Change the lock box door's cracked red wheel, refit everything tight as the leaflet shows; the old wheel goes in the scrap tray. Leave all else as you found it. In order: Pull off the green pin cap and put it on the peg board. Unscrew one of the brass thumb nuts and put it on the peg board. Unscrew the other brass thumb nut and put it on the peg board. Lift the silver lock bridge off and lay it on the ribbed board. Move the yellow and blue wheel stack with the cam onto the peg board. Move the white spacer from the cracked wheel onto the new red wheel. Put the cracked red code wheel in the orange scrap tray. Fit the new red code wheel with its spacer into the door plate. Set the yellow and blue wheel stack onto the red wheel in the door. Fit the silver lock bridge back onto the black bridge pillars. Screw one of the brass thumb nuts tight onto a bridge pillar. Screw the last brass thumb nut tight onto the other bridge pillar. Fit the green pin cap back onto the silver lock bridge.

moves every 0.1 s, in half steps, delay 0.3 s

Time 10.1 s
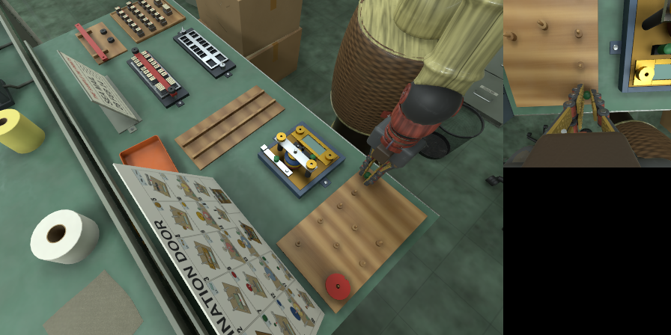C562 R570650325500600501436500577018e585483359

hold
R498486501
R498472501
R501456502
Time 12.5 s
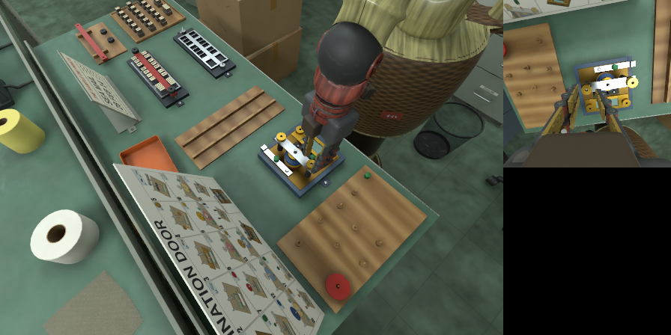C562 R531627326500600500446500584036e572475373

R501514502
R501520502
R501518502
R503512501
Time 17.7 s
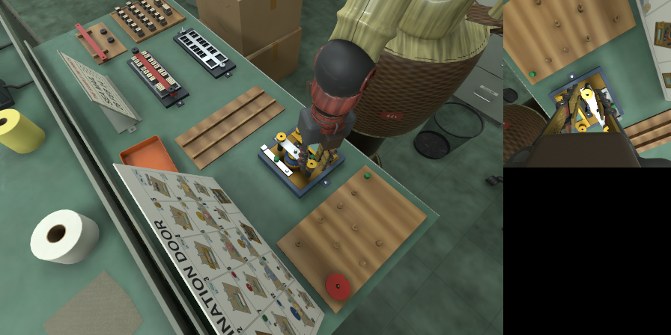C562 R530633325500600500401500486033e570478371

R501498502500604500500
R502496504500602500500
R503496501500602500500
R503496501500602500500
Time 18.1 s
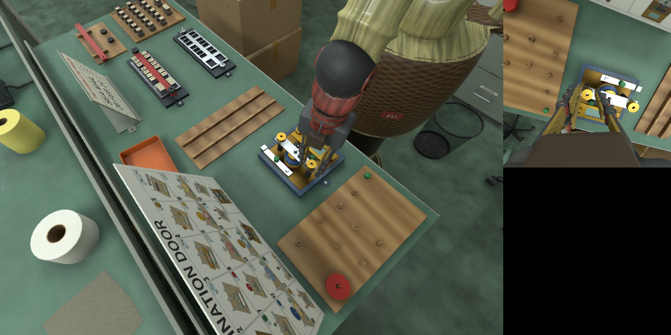C562 R530633325500600500420499559033e571478371

R503496501500602500500
R502498504500604500500
R502498504501604502500
R503496501501602502500
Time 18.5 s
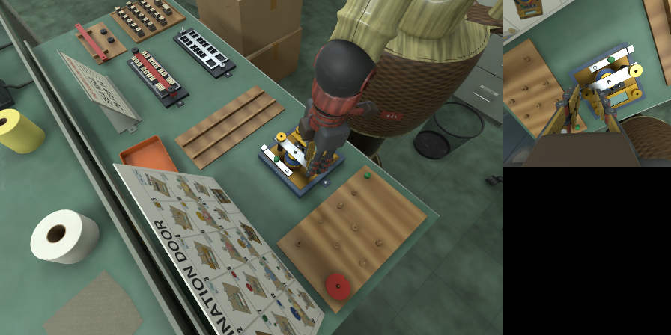C562 R530633325500600500484500599033e570478371

R503496501498602501500
R503496501498604501500
R501496502500604500500
R501496502500602500500
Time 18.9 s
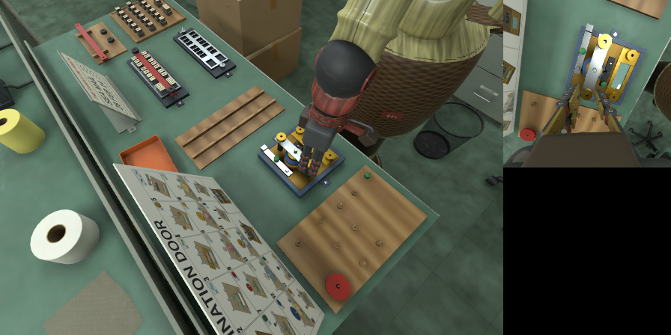C562 R530633325500600501558500581033e571478371

R503498501500602500500
R503498501500600500500
R503496501500592500468
R501496502500560500500
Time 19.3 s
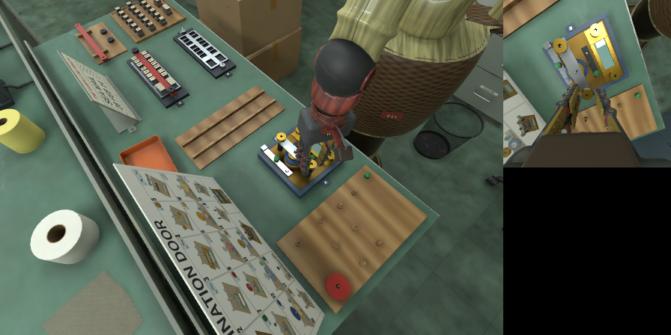C562 R530633325500600500599500517033e570478371

R502496504501524502500
hold
hold
hold
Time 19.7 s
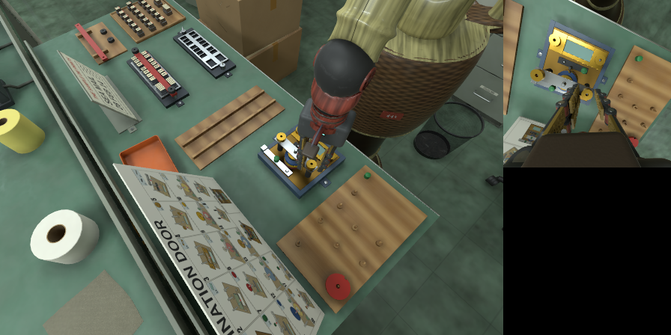C562 R530633325500600500589500454033e571478371

hold
hold
hold
R501496502500456500500
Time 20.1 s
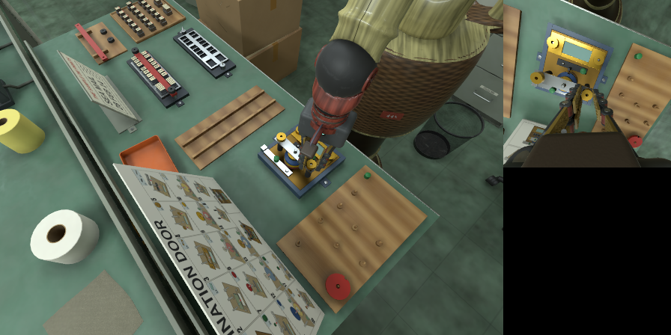C562 R531633325500600501588501453023e571478371

R501496502499414498500
R503496501499398498500
R503496501500398500500
R503496501500398500500
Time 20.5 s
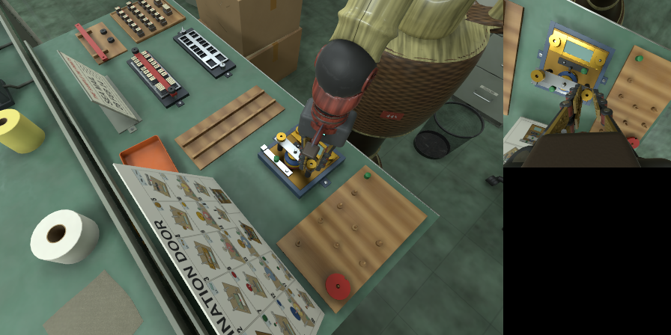C562 R531633325500600501597501474022e571478371

R503496501499396498500
R503496501499396498500
R503496501500396500500
R503496501500396500500
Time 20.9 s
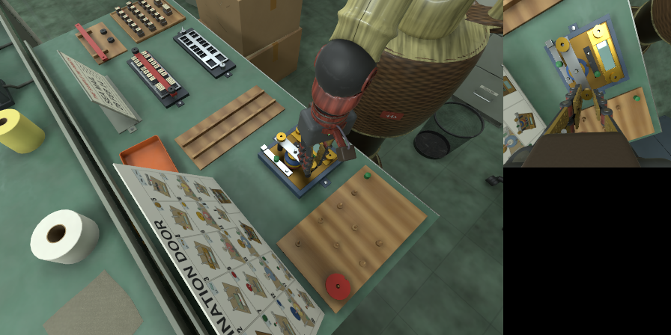C562 R530633325499600501592500540022e571478371

R504496500499398498500
R504496500499398498500
R504496503500396500500
R504496503500396500500
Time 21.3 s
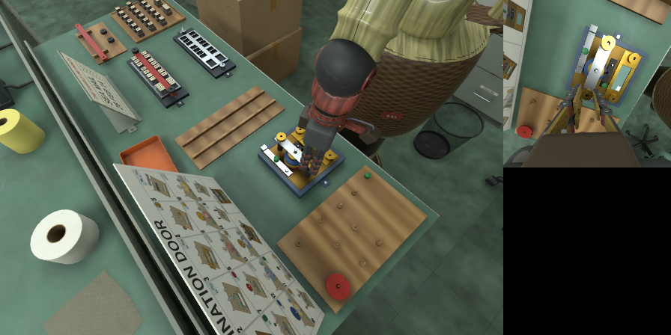C562 R530633325499600500527500596022e571478371

R504496503500398500500
R504496503500398500500
R504496503502396499500
R504496503500396500500
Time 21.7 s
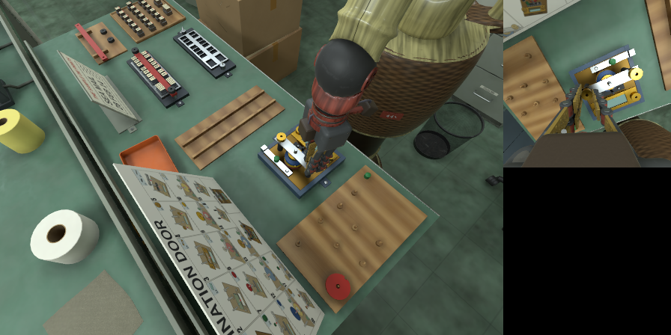C562 R530633325499600500452500588022e571478371

R504496503500396500500
R502496504500398500500
R502496504502398499500
R502496504502396499500
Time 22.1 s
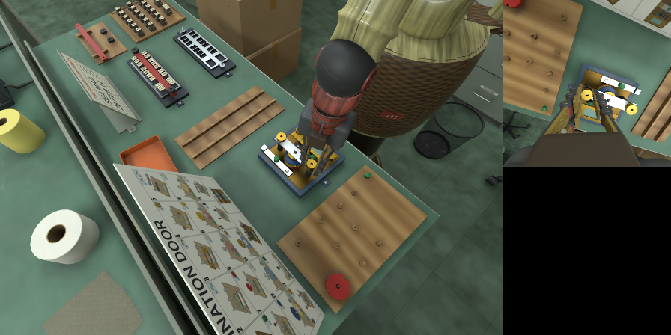C562 R530633325499600500404499528022e571478371

R502496504500396500500
R502496504500396500500
R502496504500396500500
R500496504500398500500
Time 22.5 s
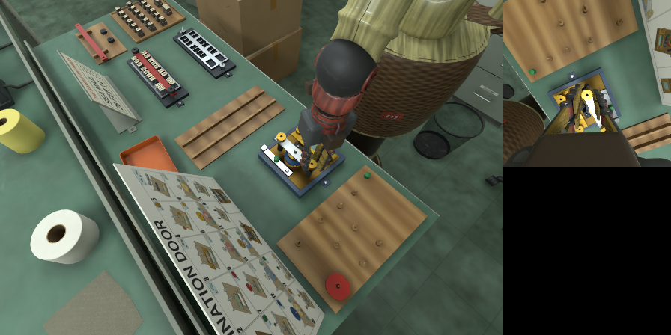C562 R531633325500600500412500452022e571478371

R500496504500398500500
R500496504500396500500
R499496503501396502500
R499496503500396500500
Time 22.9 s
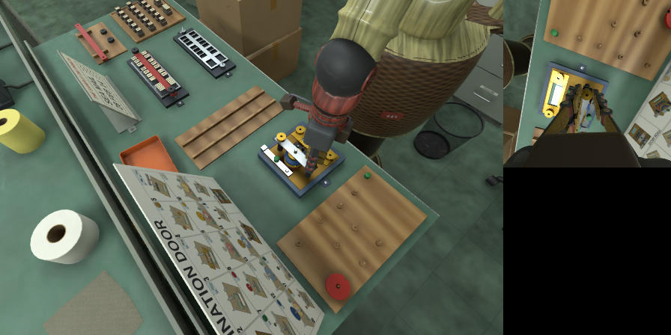C562 R531633325500600500471500404022e571478372

R499496503500404500510
R499498503500440500500
hold
Re492494489
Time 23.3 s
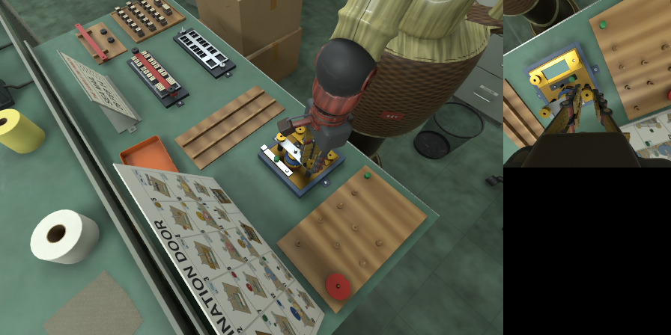C562 R531633325500600500546500411022e571478371

hold
hold
R503496501498506501500
R503494501499542503500
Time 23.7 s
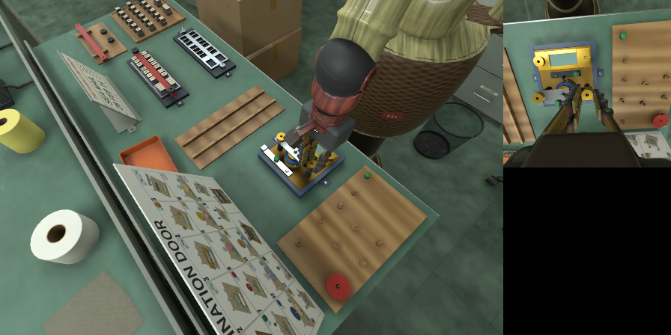C562 R531633325500600500561500421028e570478371

R504496503501582502500
R504498503500600500500
R503498501500604500500
R501496502500604500500
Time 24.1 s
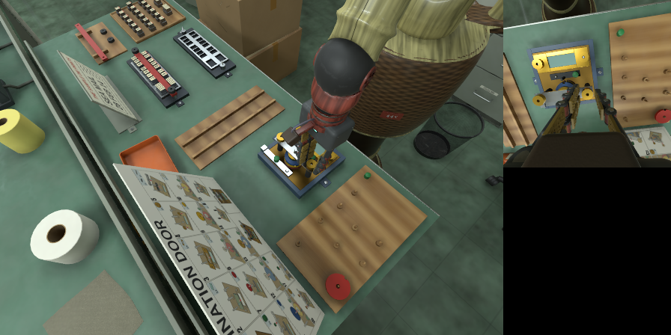C562 R530633325500600500550500413032e570477371

R501496502500602500500
R503496501500602500500
R503496501500602500500
R503498501500604500500
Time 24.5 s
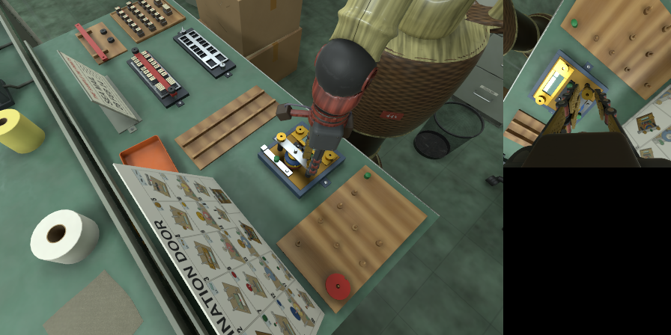C562 R530633325500600500466500406032e571478371

R501498502500604500500
R501498502500602500500
R501496502500602500500
R504496503500602500500
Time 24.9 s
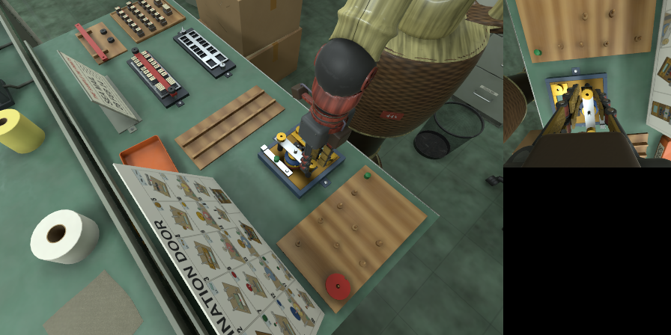C562 R531633325500600500410500457032e570478371

R504496503501602502500
R503496501501604502500
R503496501500604500500
R501498502500602500500
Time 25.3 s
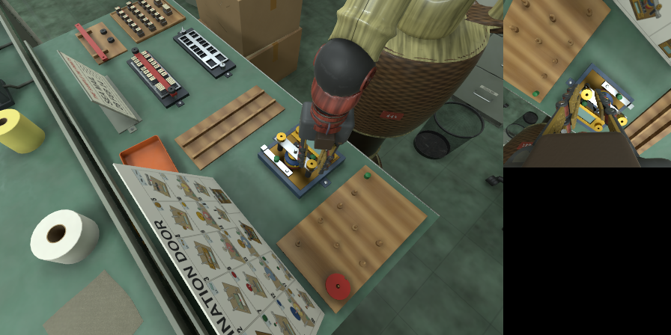C562 R531633325500600500405500532032e571478371

R501498502500602500500
R501496502500604500500
R502496504500604500500
R504496503500602500500
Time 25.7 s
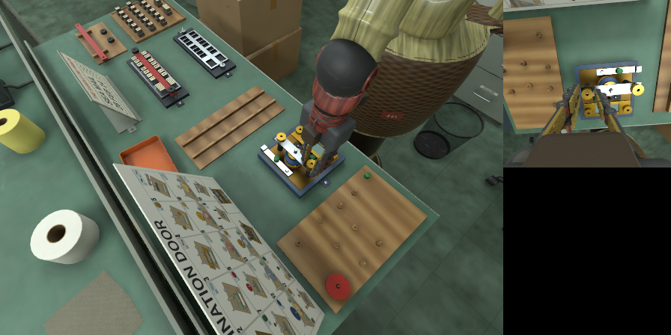C562 R530633325500600501455499589032e571478371

R503498501500602500500
R503496501498602501500
R503496501501604502500
R501496502501604502500
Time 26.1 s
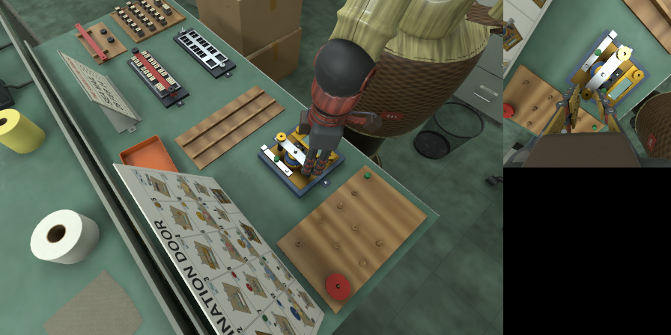C562 R531633325500600501531499595032e570478371

R501498502500602500500
R504498503500602500500
R503496501500602500500
R503496501498600501500
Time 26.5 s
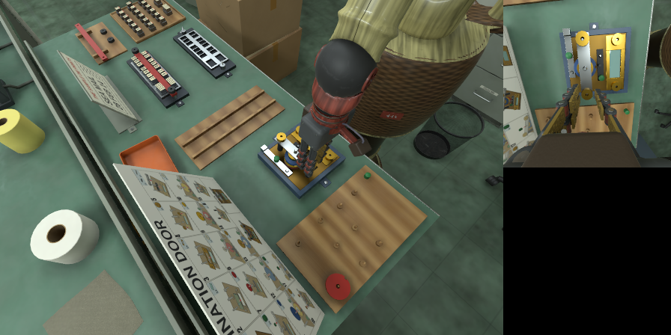C562 R530633325500600501589500545032e571478371

R501496502499594503468
R501496502501560502500
R503496501500522500500
R503498501500504500500
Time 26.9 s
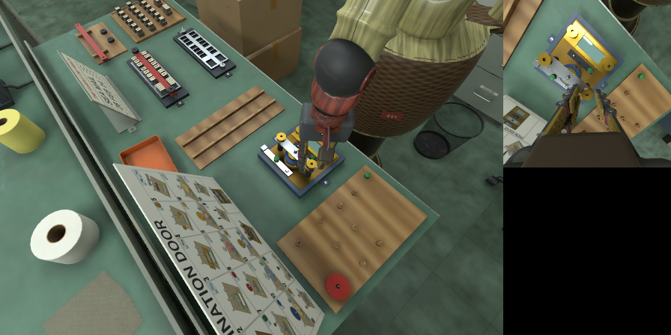C562 R530633325500600500598500480032e571478371

hold
hold
hold
hold
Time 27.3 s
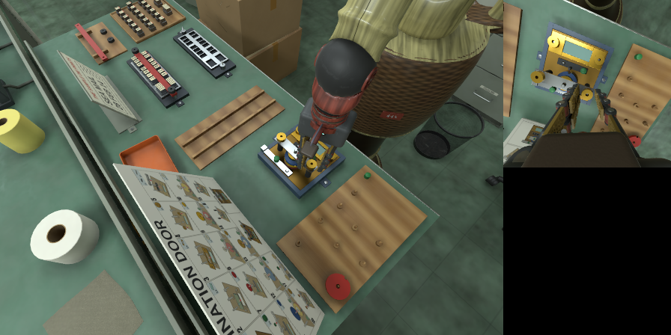C562 R531633325500600500589501454029e571478371

hold
R501496502500458500500
R501496502500414500500
R501496502500398500500
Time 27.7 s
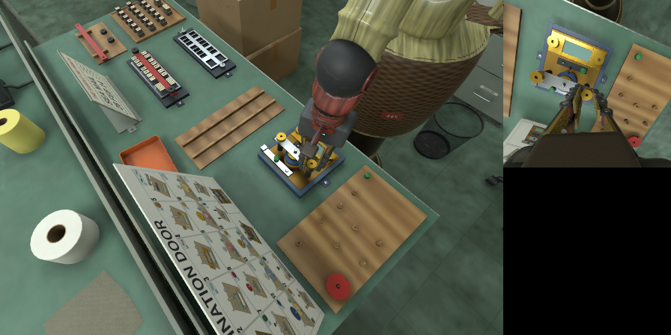C562 R531633325500600500589500454023e571478371

R501496502500398500500
R501496502500398500500
R501496502499396498500
R501496502499396498500
